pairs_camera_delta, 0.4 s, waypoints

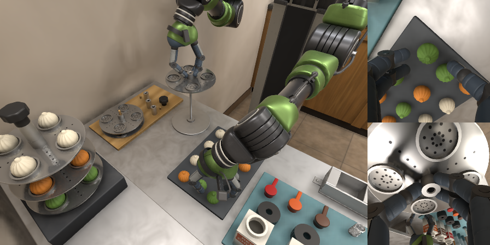R 18 -160 681, 19 83 53, 94 -31 14, 12, tips 0 -15 144, 12 14 146, -12 15 146. L 78 176 554, 3 72 70, -100 -3 8, 47, tips 0 32 145, 12 -32 146, -12 -32 146. Base. Camera 575, -3 -72 -70

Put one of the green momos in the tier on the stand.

R: position x=+1 y=+29 z=+27 rotation rx=+0.2 ry=-0.2 rz=-0.5 grip=-12 thumb thumb_x=+0 thumb_y=+16 thumb_z=-7 index index_x=+0 index_y=-14 index_z=-6 middle middle_x=+0 middle_y=-16 middle_z=-6 | L: position x=+2 y=+19 z=+19 grip=-23 thumb thumb_x=+0 thumb_y=-12 thumb_z=+0 index index_x=+0 index_y=+12 index_z=+0 middle middle_x=+0 middle_y=+12 middle_z=+0
